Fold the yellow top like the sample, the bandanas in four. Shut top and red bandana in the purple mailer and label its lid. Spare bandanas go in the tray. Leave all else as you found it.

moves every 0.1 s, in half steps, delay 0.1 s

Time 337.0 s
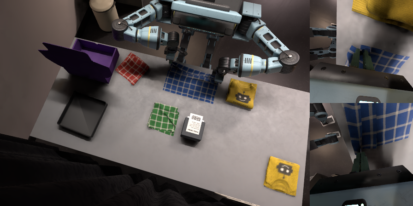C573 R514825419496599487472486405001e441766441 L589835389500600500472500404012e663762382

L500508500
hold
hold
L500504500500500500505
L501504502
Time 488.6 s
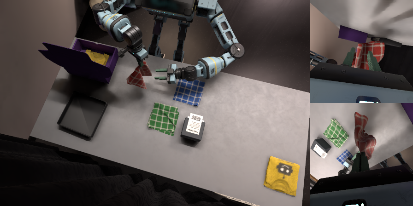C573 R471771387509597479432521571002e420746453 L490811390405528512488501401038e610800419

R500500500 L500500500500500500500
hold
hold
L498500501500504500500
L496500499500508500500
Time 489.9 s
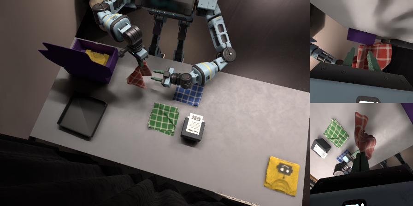C573 R471771387509597479432521571002e420746453 L486812391410528533465500406038e598804415

L484504509500508500500
L484506509500506500500e484496494
L485506506
L489502505499502498500
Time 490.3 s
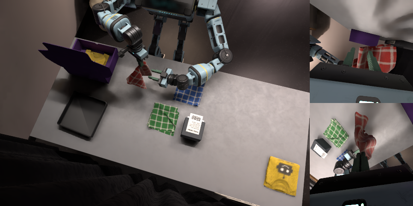C573 R471771387509597479432521570002e420746453 L482813392412528539459501409038e593804414

hold
hold
hold
L498502501501500502493
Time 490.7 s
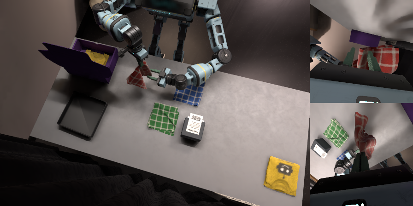C573 R471771387509597479432521570002e420746453 L481813393413529540458501409038e592804414

L496502499499500502481
L496502499
L498502501
L498502501501500502500
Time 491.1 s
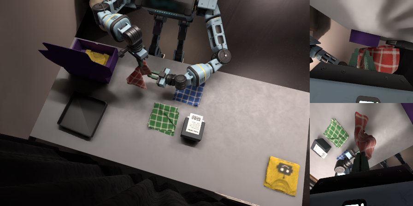C573 R471771387509597479432521570002e420746453 L480813393413528540458500409019e592804414

L498500501501500502491
hold
L500500500500500500497
hold
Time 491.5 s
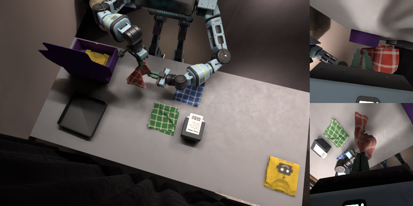C573 R471771387509597479432521570002e420746453 L480813393412527540458500409009e591805414

L500500500500500500506
hold
L500500500500500500497
hold
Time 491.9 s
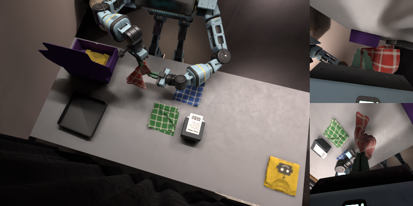C573 R471771387509597479432521570002e420746453 L480814393412527540458499409008e591805414

L500500500500500500506
hold
hold
hold
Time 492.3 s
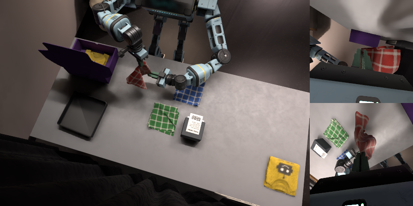C573 R471771387509597479432521570002e420746453 L480814393412527540458499409007e591805414

L500500500500500500495
hold
hold
hold
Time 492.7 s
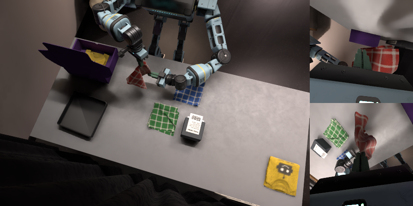C573 R471771387509597479432521570002e420746453 L480814393412527540458499409002e591805414

hold
hold
hold
hold
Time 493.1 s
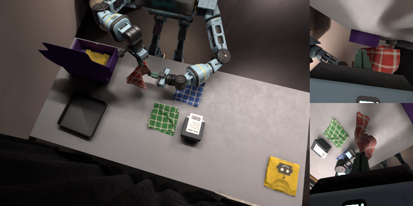C573 R471771387509597479432521570002e420746453 L480814393412527540459499409002e591805414

hold
hold
hold
hold
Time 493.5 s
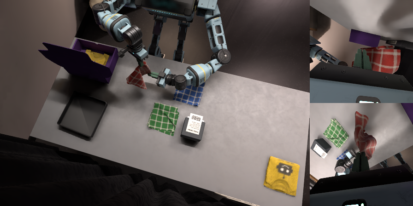C573 R471771387509597479432521570002e420746453 L480814393412527540458499409002e591805414

hold
hold
hold
hold
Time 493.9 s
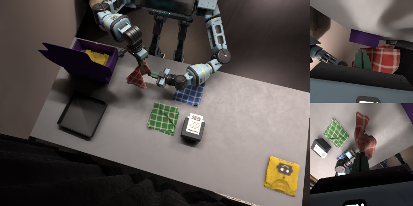C573 R471771387509597479432521570002e420746453 L480814393412527540459499409002e591805414

hold
hold
hold
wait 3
L506496498497500497500
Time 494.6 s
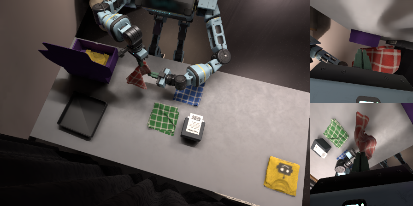C573 R471771387509597479432521570002e420746453 L480814393412527540459499409002e591805414

L513492494494498493500
L523488492489496489500
L528484490486496485500
L534478487483496482500
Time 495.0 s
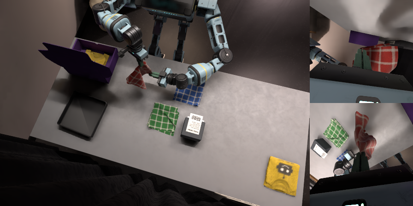C573 R471771387509597479432521570002e420746453 L482812392413533537460497408002e594802413

L537474484480494479500
L536470482477492477500
L536468482477492477500e525438499
L537466484479494477500e521438500
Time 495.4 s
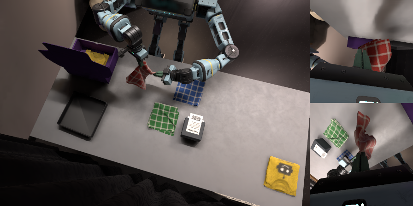C573 R471771387509597479432521570002e420746453 L490806389418550527463489408002e600791413

L535466484479494477500e517440502
L531464483477494477500
L531460483475492478500
L531458483474490480500
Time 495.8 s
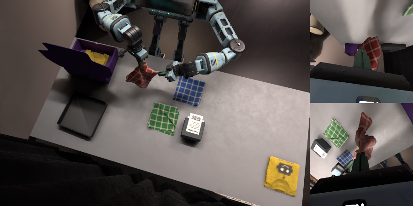C573 R471771387509597479432521571002e420746453 L498799385427567514465480408002e604778413

L529458484474490482500
L529454484475492484500
L528452482475490484500
L528450482474490482500
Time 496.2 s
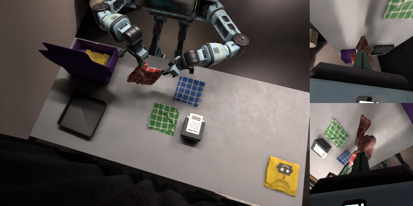C573 R471771387509597479432521570002e420746453 L504789382436577495468468411002e606768415

L525448485472490483500e501450510
L520446484473490485500e499450511
R500500500500502500510 L517446485475490484500
R500500500500502500504 L511448487475490484500
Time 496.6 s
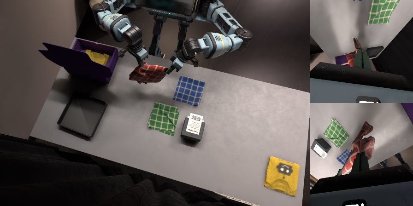C573 R471771387509597479432521570002e420746453 L510778378447581475470454416002e607758417

R500500500500500500512 L505448488471490485500
R499494502 L497448490470492490500
R495490505500498500516 L492448492470494496500
R494488508498494501500 L488452493471496500500
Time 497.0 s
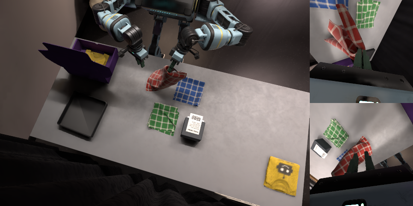C573 R471770387509597479433521571020e420746453 L511766375458579455470441425002e603750418

R491488511494486500500 L488458493473496501500e494476508
R486488518489478499500 L488462493478498502500
R480490526487474499500 L486464494480498503500
R476492532487470499500 L484468494483498505500
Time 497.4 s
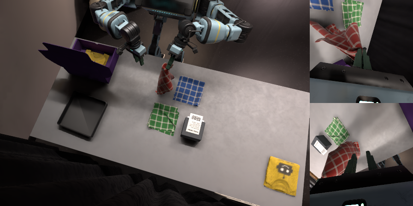C573 R469768389511596476426524563028e416745455 L508757374459568440472428437002e602745420

R474492534487470499503 L486470494483498505500
R474494534487470499500 L488472493483498505500
R478494533488470501500 L488474495483498505500
R481496530488472501500 L489478497483498505500
